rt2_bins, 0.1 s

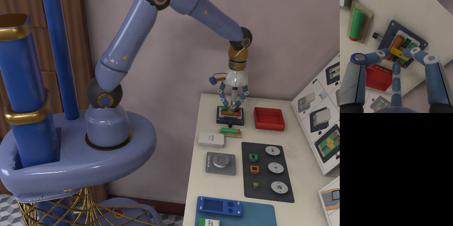R 512 18 62, 1 0 -100, 38 92 0, 30, tips 0 -23 147, 20 12 146, -20 11 147. Base. Camera 30 -908 681, 22 81 -54, 97 -25 2

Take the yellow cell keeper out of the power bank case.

0 128 128 126 128 129 128 201 128 128 128 128 128 128 128 128 128 128 128 128
